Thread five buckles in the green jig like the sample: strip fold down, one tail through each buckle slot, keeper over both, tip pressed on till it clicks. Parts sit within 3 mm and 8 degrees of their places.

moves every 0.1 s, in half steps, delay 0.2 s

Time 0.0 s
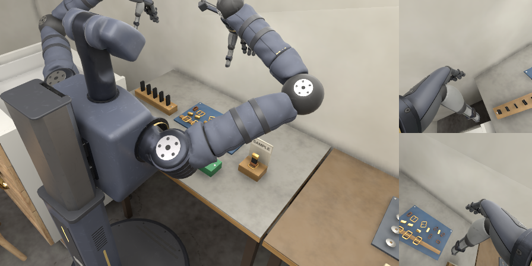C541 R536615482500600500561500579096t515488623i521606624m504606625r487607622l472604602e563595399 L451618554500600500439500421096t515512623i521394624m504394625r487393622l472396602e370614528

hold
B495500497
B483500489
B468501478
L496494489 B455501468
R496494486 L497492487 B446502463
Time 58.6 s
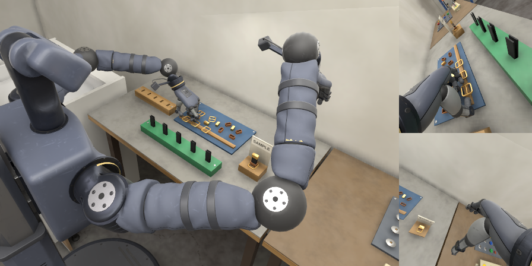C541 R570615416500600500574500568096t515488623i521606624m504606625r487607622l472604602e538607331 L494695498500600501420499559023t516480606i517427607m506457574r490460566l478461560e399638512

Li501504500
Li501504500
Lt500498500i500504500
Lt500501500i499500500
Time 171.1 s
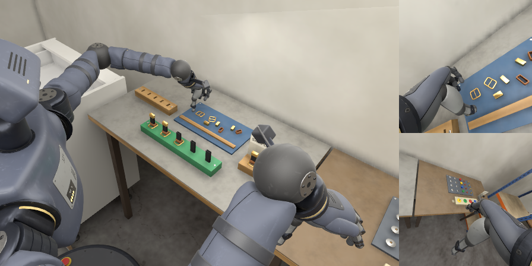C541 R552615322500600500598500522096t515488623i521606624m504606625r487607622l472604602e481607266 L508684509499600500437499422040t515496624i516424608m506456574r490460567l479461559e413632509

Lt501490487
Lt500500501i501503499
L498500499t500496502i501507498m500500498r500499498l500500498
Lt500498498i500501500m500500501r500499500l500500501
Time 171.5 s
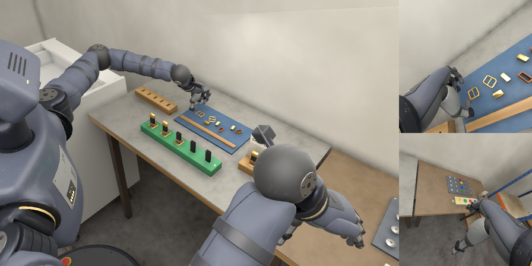C541 R552615322500600500598500522096t515488623i521606624m504606625r487607622l472604602e481607266 L508687509500600500437500422026t516483608i516426608m506456574r490460567l479461559e413633509

Lt500495495i500503499m500500499r500499499l500500499
Lt501491495i501507498m500500497r500500497l500500498
Lt500500499i499497501m500500501r500501500l500500501
Lm500500502r500500501
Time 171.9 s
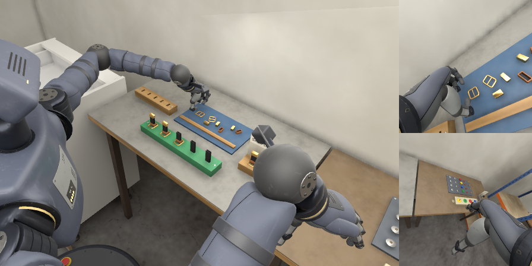C541 R552615322500600500598500522096t515488623i521606624m504606625r487607622l472604602e481607266 L508687509500600500437500422021t516480607i517430607m506456574r490459566l479461559e413633509

Lt500504500r500500502l500500502
hold
L500506500i500499500
L500514500
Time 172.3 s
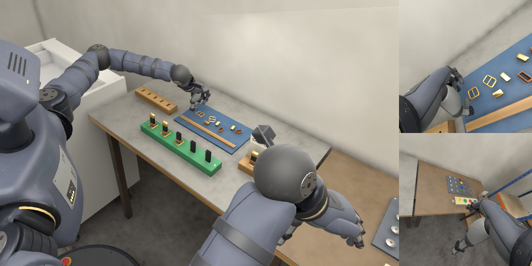C541 R552615322500600500598500522096t515488623i521606624m504606625r487607622l472604602e481607266 L508687509500600500437500422023t516480606i516427608m506456575r490460566l479461560e413633509

L500528500
L500540500e503506500
L500540500e503502500
L500528500
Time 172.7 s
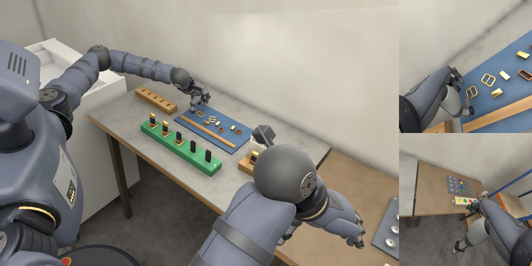C541 R552615322500600500598500522096t515488623i521606624m504606625r487607622l472604602e481607266 L508692509500600500437500422023t516480606i516426608m506456575r490460566l479461560e413634509

L500514500
hold
hold
Li500501500
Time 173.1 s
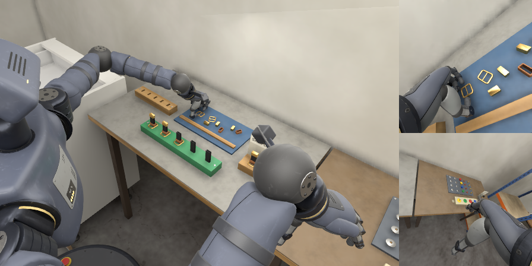C541 R552615322500600500598500522096t515488623i521606624m504606625r487607622l472604602e481607265 L508697509500600500437500422023t516480606i516426608m506456575r490460566l479461560e414635509

Lt501496500i501505500
hold
Lt501495500i501505500
Lt500497500i500505500
Li500505500
Lt500498500i500505500
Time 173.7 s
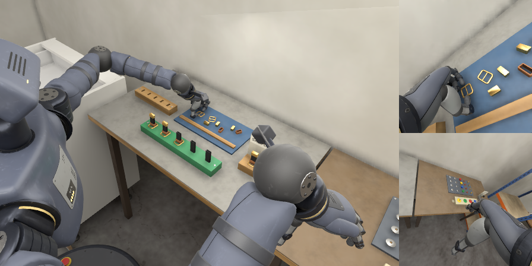C541 R552615322500600500598500522096t515488623i521606624m504606625r487607622l472604602e481607265 L508697509500600500437500422017t517476606i517431608m506456575r490460566l479461560e414635509

Lt500501500i500501499
Lt500498499i501503498m500500498r500500499l500500499
Lt500496498i501505497m500500497r500500497l501500497
Lm500500497
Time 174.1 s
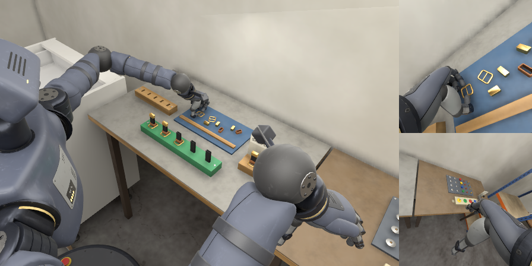C541 R552615322500600500598500522096t515488623i521606624m504606625r487607622l472604602e481607265 L508697509500600500437500422015t517475607i517434608m506456575r490460566l479461560e414635509

L500490500t500495498i501507498m500500497r500500497
L500472500m500500497r500500497l501500498
L499442492501506498500m500500497l500500498
L498414480501516498500m500500497r500500497l500500498
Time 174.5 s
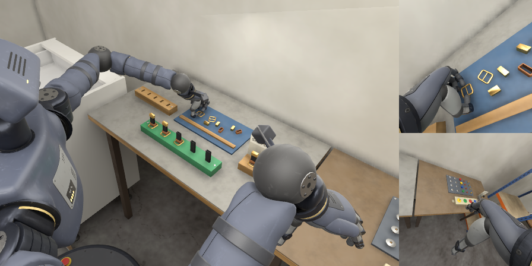C541 R552615322500600500598500522096t515488623i521606624m504606625r487607622l472604602e481607265 L508696509500600500437500422014t517474607i517434608m506456571r490460563l479461557e414635509

L496412458500532500500m500500497r500500497l500500498
L493434432499550502500
L491462413499564502500m500500497r500499498l500499498
L490480407500570500500
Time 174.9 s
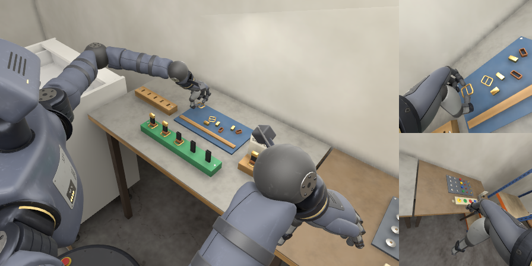C541 R552615322500600500598500522096t515488623i521606624m504606625r487607622l472604602e481607265 L507681505501600500428501430014t517474607i518434609m506456567r490460560l479461554e411632509

L492488406500570500500
L492492406500570500500m500499498r499499498l500499499e496494499
L492490406498572499500e504494498
L492490406497572500500e508494499
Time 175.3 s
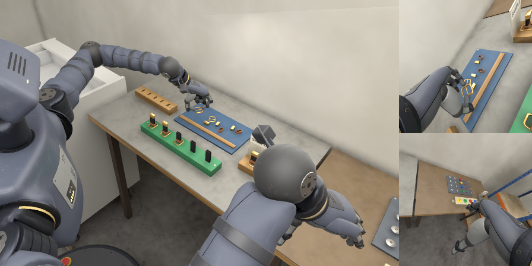C541 R552615322500600500598500522096t515488623i521606624m504606625r487607622l472604602e481607265 L505675486500600501404500472014t517474607i518434609m506456564r491459558l479460552e407631510

L492492406497570500500r500498499l500499499
L492492406499570502500
L492496411500566500500
L493502422498558499500
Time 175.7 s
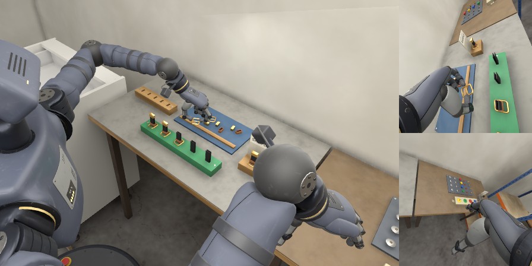C541 R552615322500600500598500522096t515488623i521606624m504606625r487607622l472604602e481608266 L503673466500600500403500524014t517474607i518434609m506455563r490458556l478458551e409630510

L496512445497542500500
L497516469499526502500
L499514486500512500500
L498508496
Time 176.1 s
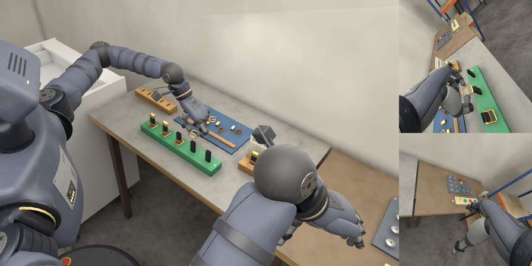C541 R552615322500600500598500522096t515488623i521606624m504606625r487607622l472604602e481608266 L502674450500600500421500561014t517474607i518434609m506455563r490457556l478458551e417630508

L498502499
hold
hold
hold
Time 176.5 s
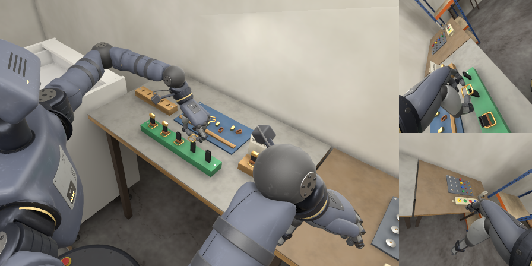C541 R552615322500600500598500522096t515488623i521606624m504606625r487607622l472604602e481608266 L502676448500600500424500565014t517474607i518434609m506455563r490457556l478458551e418631508

hold
L501508498500498500500
L501518498500494500500
L501518498
L500514500
L500512500
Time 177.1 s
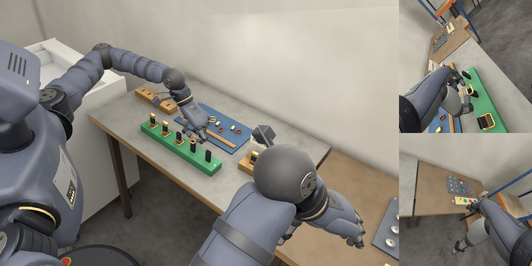C541 R552615322500600500598500522096t515488623i521606624m504606625r487607622l472604602e481608266 L502678448500600500423500563014t517474607i518434609m506455563r490457556l478458551e418631508

L500512500
L500516500
L500520500
L500526500
